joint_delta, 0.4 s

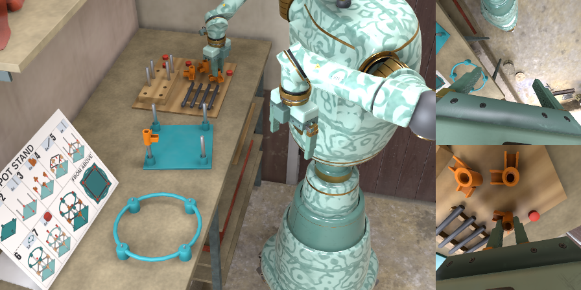R joints 86 109 -123 112 -121 61 51, 191 -544 51, 1 1 -100, -87 -50 -1, 22. L joints 147 60 -120 131 154 -107 111, 312 253 379, 0 0 -100, -23 97 0, 110. Torso joints 417. Base. Camera 807 1109 1228, -26 -71 -66, -93 37 -4

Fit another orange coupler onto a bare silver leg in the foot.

R480504570533494562439478 L499499500499499500499500 B500500500
